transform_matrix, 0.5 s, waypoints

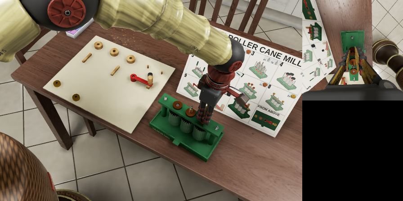R 726 -46 165, 0 1 -100, -88 -47 -1, 17. Camera 356 -373 898, 26 51 -82, 90 -44 1
matrix: 0.475 -0.880 0.004 0.726 -0.880 -0.475 0.008 -0.046 -0.005 -0.007 -1.000 0.165; gripper: 0.017

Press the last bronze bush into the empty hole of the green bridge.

matrix: 0.475 -0.880 0.004 0.724 -0.880 -0.475 0.008 -0.045 -0.005 -0.008 -1.000 0.143
